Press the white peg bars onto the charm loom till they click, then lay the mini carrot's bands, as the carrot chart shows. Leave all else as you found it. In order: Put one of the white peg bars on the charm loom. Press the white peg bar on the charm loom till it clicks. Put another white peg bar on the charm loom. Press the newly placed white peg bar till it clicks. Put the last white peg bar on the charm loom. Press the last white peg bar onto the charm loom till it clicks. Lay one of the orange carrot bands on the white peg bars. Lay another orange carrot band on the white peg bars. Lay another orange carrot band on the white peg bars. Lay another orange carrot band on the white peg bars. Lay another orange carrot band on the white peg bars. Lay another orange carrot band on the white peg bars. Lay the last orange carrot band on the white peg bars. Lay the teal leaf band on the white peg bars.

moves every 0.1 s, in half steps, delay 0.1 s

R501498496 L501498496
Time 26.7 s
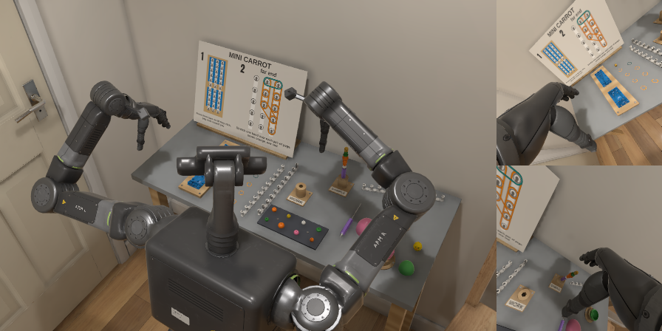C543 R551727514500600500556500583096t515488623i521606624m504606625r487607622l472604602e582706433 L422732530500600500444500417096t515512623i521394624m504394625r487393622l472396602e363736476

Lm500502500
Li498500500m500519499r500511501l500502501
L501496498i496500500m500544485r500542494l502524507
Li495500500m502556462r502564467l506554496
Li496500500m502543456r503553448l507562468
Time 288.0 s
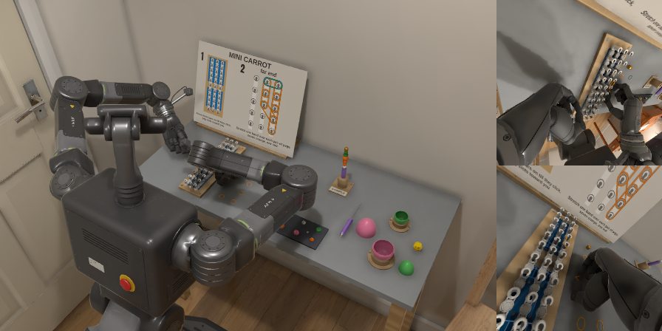C543 R474785533500600500569500572006t517532607i518562608m506543575r490540566l479539559e525737475 L441767553541505409490401490000t517460606i519449607m506456568r490459561l478460555e360708551

R494498492
R494498492
hold
R499498496
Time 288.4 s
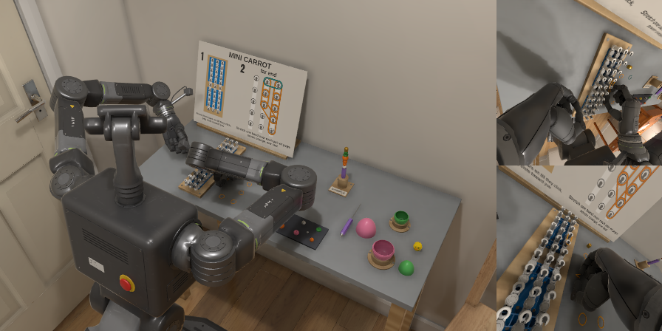C543 R473785532500600500569500572006t517532607i518562608m506543575r490540566l479539559e525737476 L441767553541505409490401490000t517460606i519449607m506456568r490459561l478460555e360708551

hold
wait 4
R502498499t500504500i501495500
R502498501
R502498501t500504500i501495500
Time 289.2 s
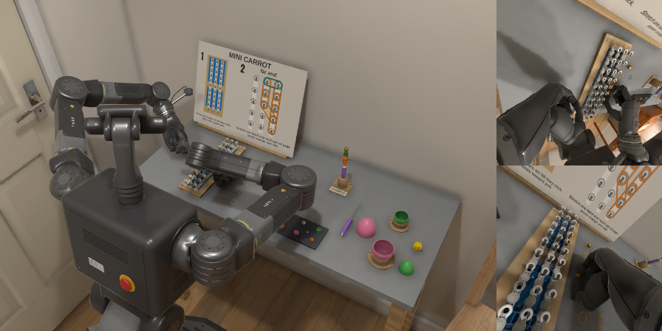C543 R473785532500600500569500572003t517534607i518560608m506543575r490540566l479539559e525737476 L441767553541505409490401490000t517460606i519449607m506456568r490459561l478460555e360708551

R502500501i500495500
R502500501i500495500
R502500501t500501500i500495500
R502498501t500502500i501495499
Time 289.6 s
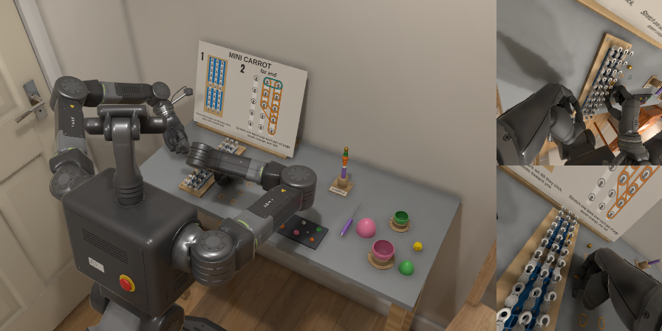C543 R473786532500600500569500572000t517537607i519554608m506543574r490540566l479539559e525738475 L441767553541505409490401490000t517460606i519449607m506456568r490459561l478460555e360708551

Rt500503500i501495499
Rt500504500i501495499
Rt500505500
Rt500505499
Rt500502498i500498498
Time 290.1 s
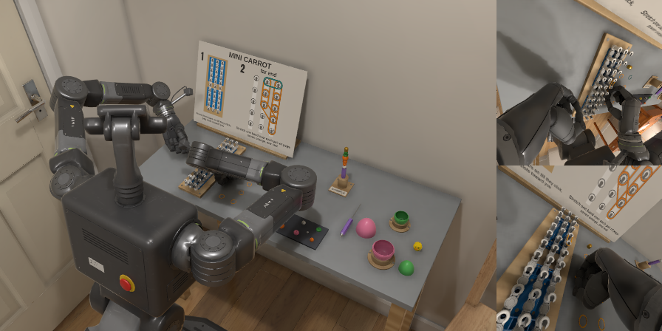C543 R473786533500600500569500572000t517539607i519551609m506543574r490540566l479539559e525738475 L441767553541505409490401490000t517460606i519449607m506456568r490459561l478460555e360708551

Rt500503498i500496497m500500498r500500498l500500499
Rm500500497r500500497l500500498
Rt500503498m500500497
Rm500500497r500500497l501500498
R501494498r500501498
R501490496m500500498
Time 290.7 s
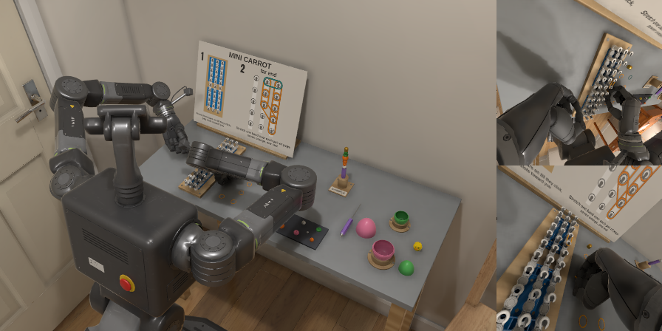C543 R473786533500600500569500572000t517539607i519550608m506543571r490540563l479539557e525738475 L441767553541505409490401490000t517460606i519449607m506456568r490459561l478460555e360708551

R504486495500496500500
R510484493500492500500
R517480492500488500500l500500499
R519480491500484500500
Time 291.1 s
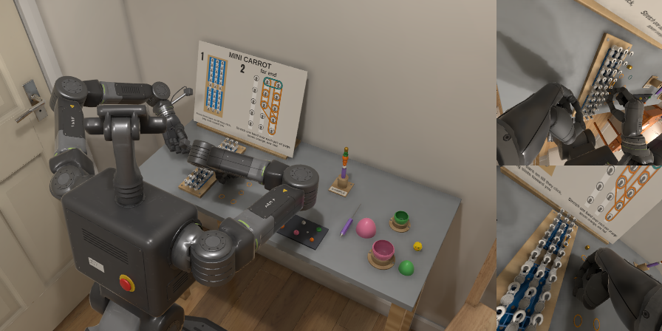C543 R474783532500600500567500574000t517539607i519550608m506543569r490541562l479540556e526736475 L441767553541505409490401490000t517460606i519449607m506456568r490459561l478460555e360708551

R515484492500488500500
R508492494
R503496497500498500500
hold
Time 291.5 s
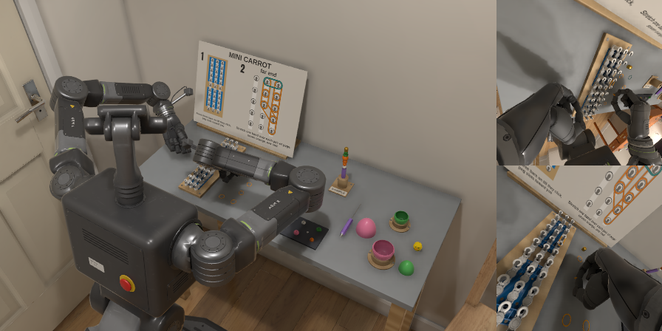C543 R477781531500600500562500579000t517539607i519550608m506543569r490541562l479540556e530735471 L441767553541505409490401490000t517460606i519449607m506456568r490459561l478460555e360708551

hold
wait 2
R501500498500492500500
R501500498500482500500
R501500498500472500500e520492481
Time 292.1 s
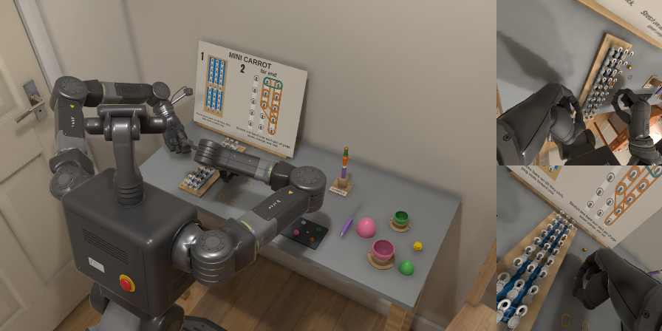C543 R477781531500600500559500581000t517539607i519550608m506543569r490541562l479540555e530735471 L441767553541505409490401490000t517460606i519449607m506456568r490459561l478460555e360708551

R502500499502464501500
R502500499502460501500
R502500499500460500500
R501500498499460502500
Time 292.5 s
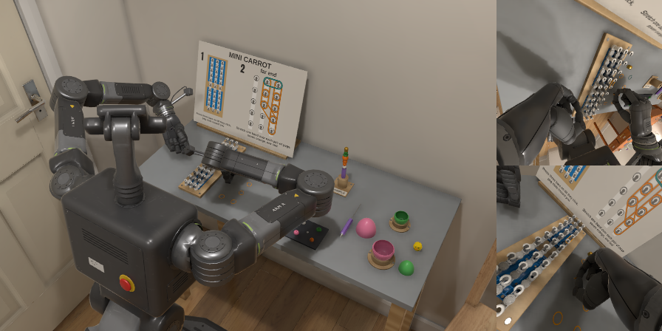C543 R477782531500600500537500593000t517539607i519550608m506543569r490541562l479540555e535734466 L441767553541505409490401490000t517460606i519449607m506456568r490459561l478460555e360708551

R501498498499460502500
R501500498500460500500
R502500499502462501500e519494476
R502500499502462501500
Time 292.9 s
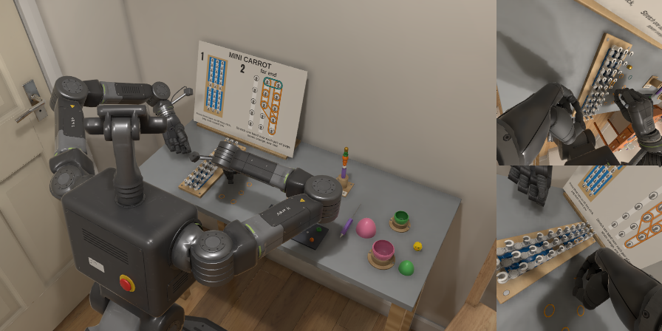C543 R477782532501600500511500599000t517539607i519550608m506543569r490541562l479540555e539734461 L441767553541505409490401490000t517460606i519449607m506456568r490459561l478460555e360708551

R502500499500460500500
R501500498500460500500
R501500498499460502500
R502500499499460502500
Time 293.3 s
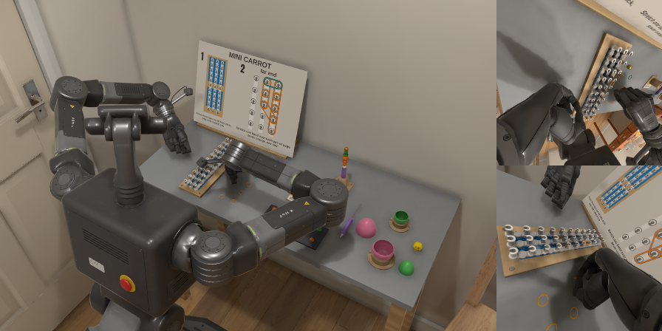C543 R477783532501600500483500599000t518539607i519550608m506543569r490541562l479540555e542733457 L441767553541505409490401490000t517460606i519449607m506456568r490459561l478460555e360708551

R502500499500460500500
R502500499500460500500
R501500498500460500500e504494493
R501500498501460502500
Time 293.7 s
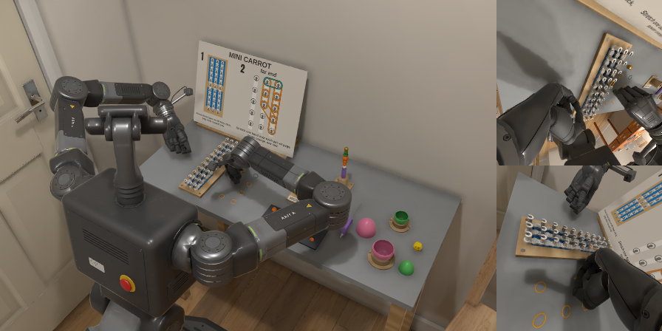C543 R478783532500600499457501590000t518539607i519550608m506543569r490541562l479540555e543733454 L441767553541505409490401490000t517460606i519449607m506456568r490459561l478460555e360708551

R501500498502460501500
R502502499500460500500
R502500501500460500500
R501500498500466500500
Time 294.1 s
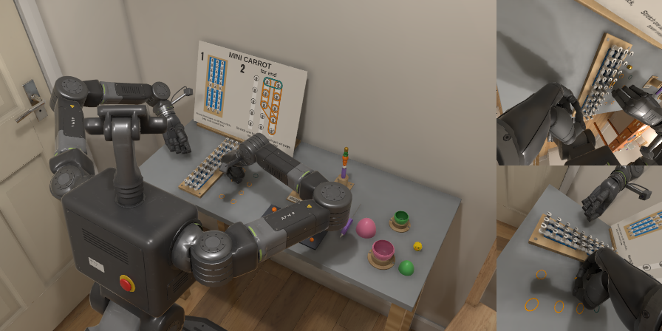C543 R478784532500600500434500575000t518539607i519550608m506543569r490541562l479540555e544733454 L441767553541505409490401490000t517460606i519449607m506456568r490459561l478460555e360708551

R501500498500472500500
R501502496500480500500
R501504498
R501508498500496500500
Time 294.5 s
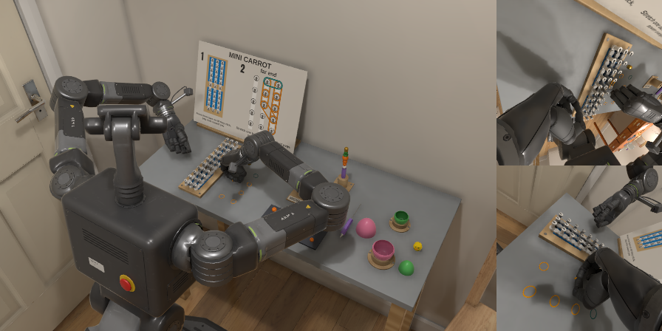C543 R478784532500600500422500562000t518539607i519550608m506543569r490541562l479540555e543735455 L441767553541505409490401490000t517460606i519449607m506456568r490459561l478460555e360708551

R501508498
R501506496
hold
hold
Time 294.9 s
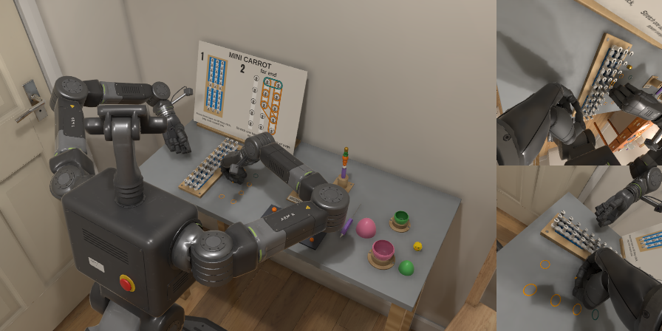C543 R478786532500600500421500562000t518539607i519550608m506543569r490541562l479540555e542736456 L441767553541505409490401490000t517460606i519449607m506456568r490459561l478460555e360708551

hold
Ri500498498
R501498496t500499499i500503499m500500502r500500502l500500502
R503500497t500495499i499509499r500499503l500500504
R504500495t500493500i499510500m500501503r500499503
Ri499509500m500500502r500500502l500500502
R504498495i499504500m500500502r500500502
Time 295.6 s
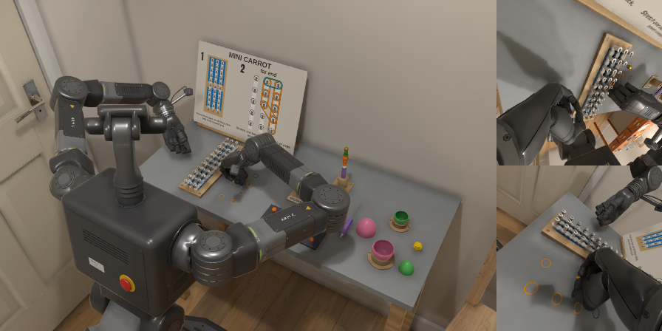C543 R478786532500600500421500562003t517534606i518559608m506544572r490540565l478539559e543736455 L441767553541505409490401490000t517460606i519449607m506456568r490459561l478460555e360708551

R505498495t500499500m500500502r500500501
R506496493
R506496493m500500501
R506496493
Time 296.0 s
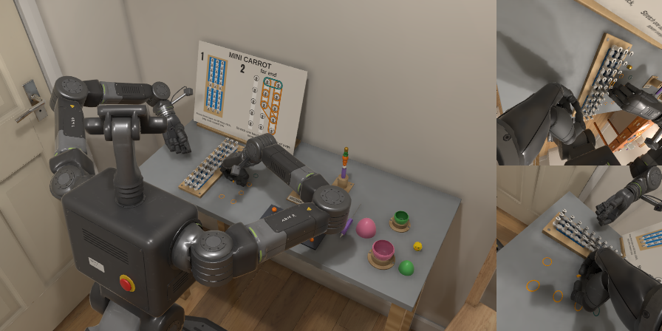C543 R479786531500600500421500562006t517532606i518562607m506544574r490540566l478539559e543736454 L441767553541505409490401490000t517460606i519449607m506456568r490459561l478460555e360708551

R506498493
R506498493
hold
hold
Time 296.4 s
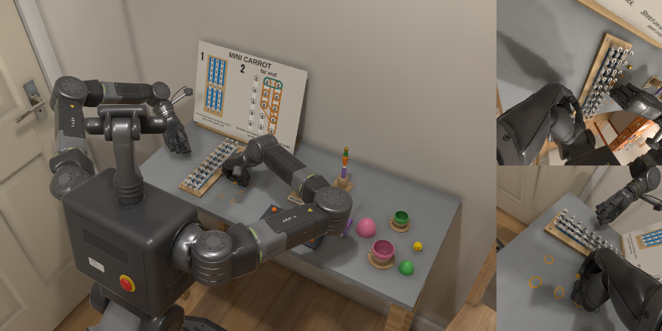C543 R480786530500600500421500562006t517532606i518562607m506544574r490540566l478539559e544736453 L441767553541505409490401490000t517460606i519449607m506456568r490459561l478460555e360708551

R501498496
hold
hold
R501498498
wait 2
R501488498e502488501
R501480498500502500500
R501480498502510501500
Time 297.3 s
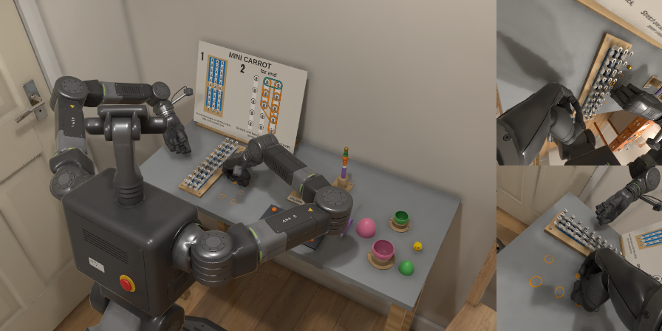C543 R480785530500600500421500562006t517532606i518562607m506544574r490540566l478539559e544736453 L441767553541505409490401490000t517460606i519449607m506456568r490459561l478460555e360708551

R499490496500520500500
R499496496500530500500
R499498496500536500500
R499498496502538501500
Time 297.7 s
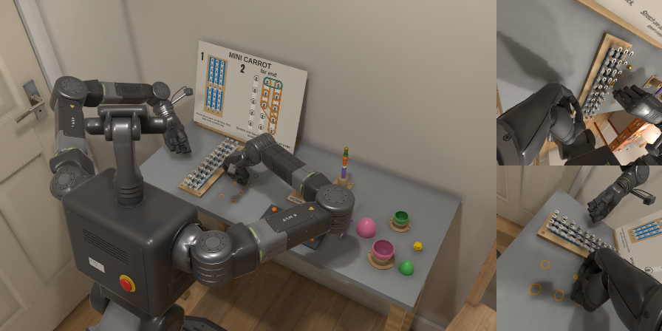C543 R480783530500600499432500573006t517532606i518562607m506544574r490540566l478539559e545733452 L441767553541505409490401490000t517460606i519449607m506456568r490459561l478460555e360708551

R499496496502538501500
R499498496500540500500
R499498496498540499500
R499498496500542500500e496492507
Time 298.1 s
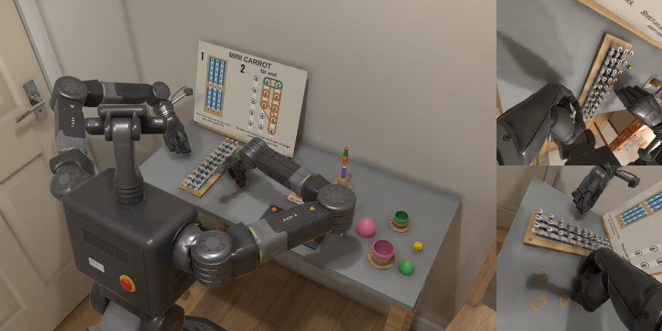C543 R480783530500600500454500589006t517532606i518562607m506544574r490540566l478539559e546732451 L441767553541505409490401490000t517460606i519449607m506456568r490459561l478460555e360708551

R499496496500542500500
R499498496500540500500
R497498495500540500500
R499498498500540500500
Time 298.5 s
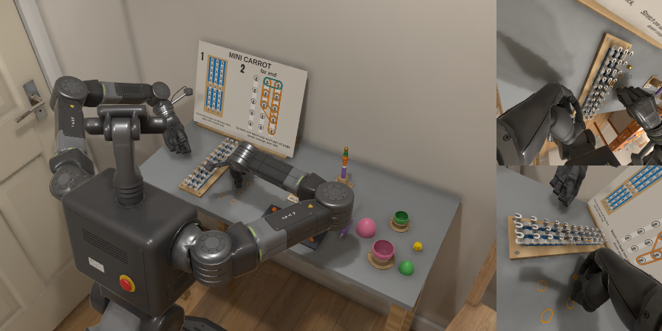C543 R480783529500600500480500598006t517532606i518562607m506544574r490540566l478539559e545731452 L441767553541505409490401490000t517460606i519449607m506456568r490459561l478460555e360708551

R499496498502540501500
R499496498500540500500
R499498496500538500500
R499498496501532498500e485496523
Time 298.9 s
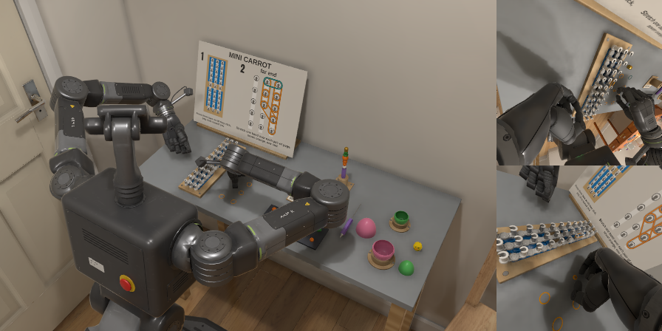C543 R480783529499600500508500600006t517532606i518562607m506544574r490540566l478539559e543732456 L441767553541505409490401490000t517460606i519449607m506456568r490459561l478460555e360708551

R501498496501526498500
hold
R501498498500506500500
hold
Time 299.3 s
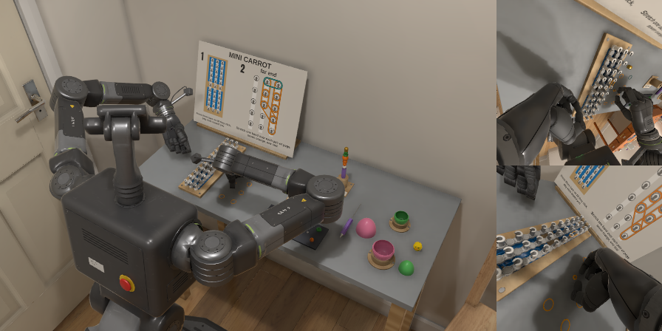C543 R480783529500600500522500598006t517532606i518562607m506544574r490540566l478539559e540732459 L441767553541505409490401490000t517460606i519449607m506456568r490459561l478460555e360708551

hold
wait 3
R501498496500508500500t500503500i500498500
R501498498500518500500t500502499m500500499r500500499l501500499
R499500498500528500500t500502500m499500500r499500500l501500500
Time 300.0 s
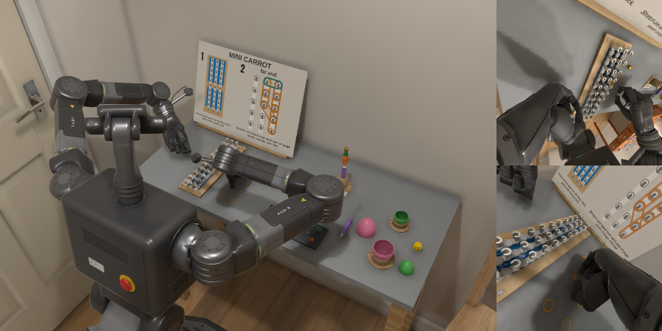C543 R480783529500600500526500597004t517533606i518561608m506544574r490540566l478539559e540732460 L441767553541505409490401490000t517460606i519449607m506456568r490459561l478460555e360708551

R498500499502534499500t500499500r499500500
R499500498502538499500t500501500i500499500m500500499r500500499l500500499
R499498498502540499500t500501500m500500501r501500500l500500501
R499498498501540498500i500498499m500500499r501500499l500500499e472502534
